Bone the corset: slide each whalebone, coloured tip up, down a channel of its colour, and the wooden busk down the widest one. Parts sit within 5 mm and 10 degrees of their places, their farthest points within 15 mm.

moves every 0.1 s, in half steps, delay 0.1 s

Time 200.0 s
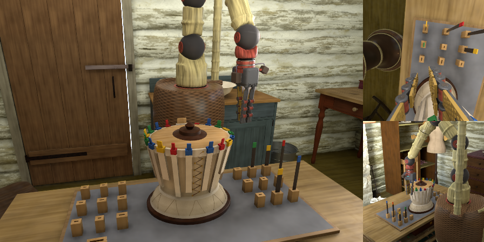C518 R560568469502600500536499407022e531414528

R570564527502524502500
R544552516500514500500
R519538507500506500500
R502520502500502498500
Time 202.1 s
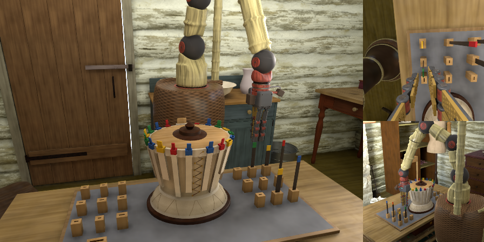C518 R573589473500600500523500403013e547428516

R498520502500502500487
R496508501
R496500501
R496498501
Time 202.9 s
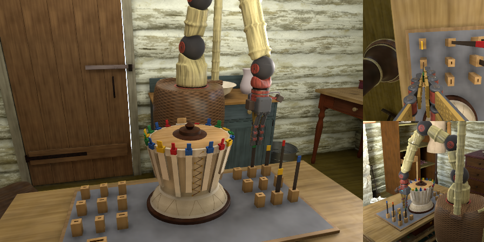C518 R573592473500600500522500402002e548430514

R498486502
R498470502
R498452502
R498442502
R496434499500498500500
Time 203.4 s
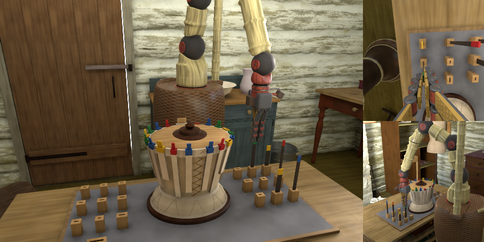C518 R573587473500600500522500402002e546426517

R494428497500494500500
R492426490500488502500
R487436483501478504500
R483444479501470504500
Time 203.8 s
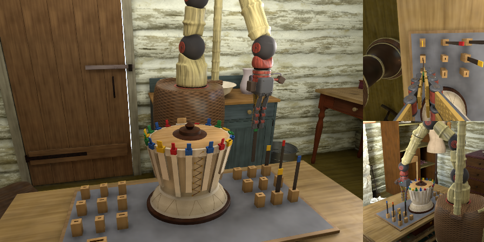C518 R572573473500600499526499403002e541418525

R480444476501464504500
R480440474501462506500
R478438476501462506500
R478438476501462506500
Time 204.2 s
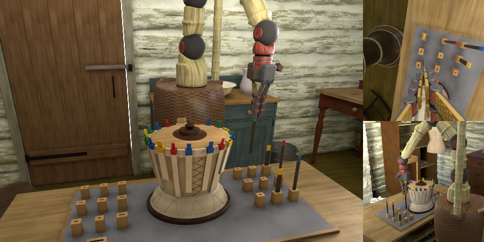C518 R569560467496600499552502414002e536413530

R478438476501462506500
R478440474501462506500
R478440474503462507500
R478440474503462507500
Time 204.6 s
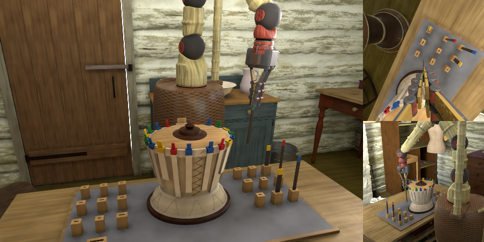C518 R565549462493600498570504429002e533410533

R480438474503464507500
R480438476503464507500
R478438476503462507500
R478440476505462507500
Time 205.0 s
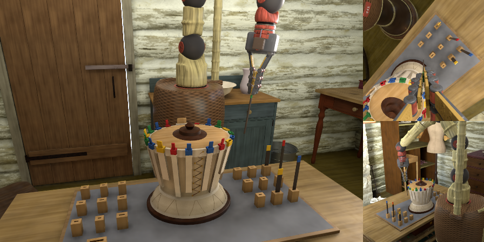C518 R561537457489599498586509451002e530408535

R478440474505462507500
R477446472505462507500
R473456469505464507500
R468468464505464507500
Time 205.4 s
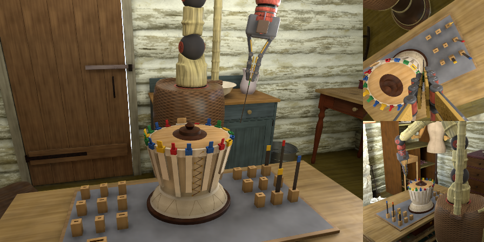C518 R557525451485599498596514477002e529406536

R463478459505464507500
R460492461505466505500
R463506465503472505500
R472518477501480504500
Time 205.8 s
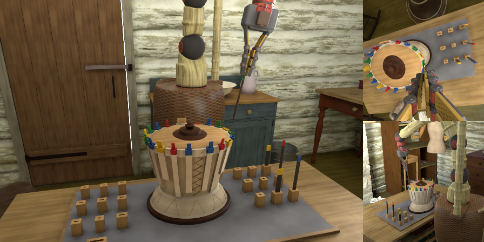C518 R549521442481598497598519505002e528407531

R482524489502490502500
R490520498
R496510501
hold
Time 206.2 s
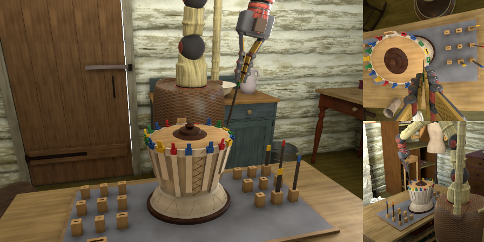C518 R546525439480598497597520512002e528408529

hold
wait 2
R497498504
hold
hold
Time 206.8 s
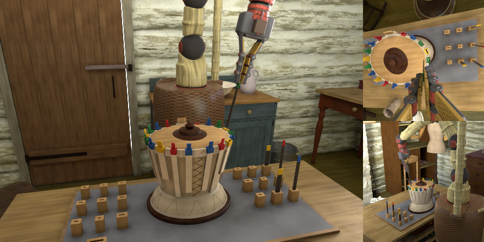C518 R546526439480598497597520512002e528409529

hold
R500498502
R504502503
R506504503
R508504503
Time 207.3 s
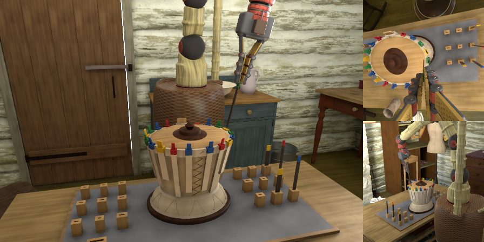C518 R546526440480598497597520512002e528409529

R508504503
R508506503498500500500
R506506503
R506504503
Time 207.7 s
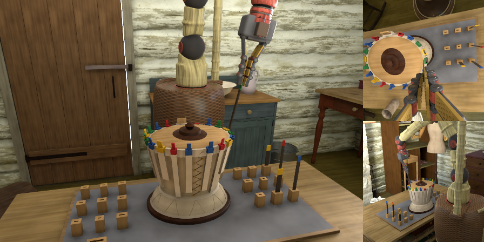C518 R548528440480598497597521512002e529409528

R506504503
R506506501
R504506501
R500508502
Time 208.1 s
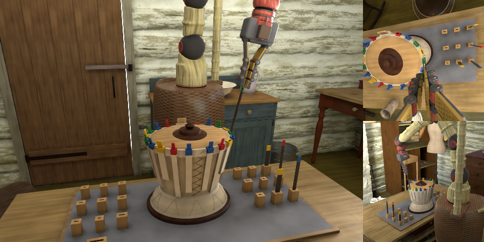C518 R550529440480598496597521512002e530410527

R496508501
R495508503
R496508501
R496510501
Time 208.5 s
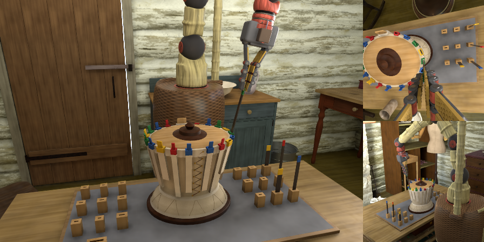C518 R550532440480598496597521512002e530410526

R496508501
hold
hold
hold
